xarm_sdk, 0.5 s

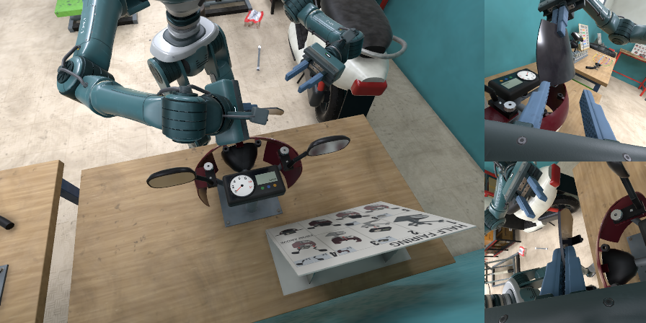R 534 -243 388, -3 78 -62, 68 -44 -58, 3. L 530 -60 345, -17 -98 -9, -98 16 8, 40. Base. Camera 748 -511 786, -32 35 -88, 73 68 1
right.set_servo_cartesian([533.7, -243.0, 388.0, -136.8, -31.6, 31.2])
right.set_gripper_position(23)
left.set_servo_cartesian([530.0, -60.2, 345.4, 138.5, -83.1, -57.9])
left.set_gripper_position(308)
base.move(0.0, 0.0, 0.0)

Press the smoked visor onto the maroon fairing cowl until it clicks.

right.set_servo_cartesian([531.3, -243.3, 322.7, -140.0, -28.4, 35.5])
right.set_gripper_position(2)
left.set_servo_cartesian([542.7, -72.6, 335.5, 178.6, -80.7, -96.8])
